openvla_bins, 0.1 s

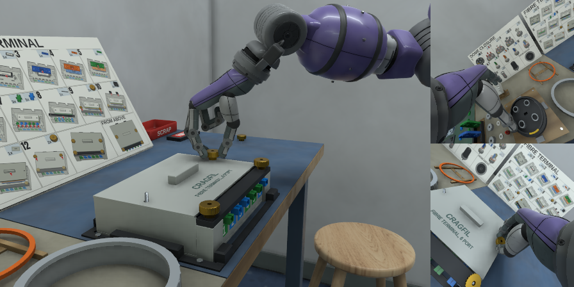R -4 10 641, 1 97 25, -98 -4 21, 15, tips 14 31 124, 24 60 125, 6 62 125, -10 43 56. L -211 -47 144, 1 97 25, 91 10 -41, 96, tips 15 12 123, 21 -106 124, 4 -106 125, -13 -107 122. Base. Camera 245, -1 -97 -25

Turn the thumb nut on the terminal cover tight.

128 128 128 128 157 135 1 127 124 129 128 130 129 128 130 129 128 128 128 128 128 128 128 128 128 255 128 128 128 128 128 128 128 128 128 128 128 128 128 128 128
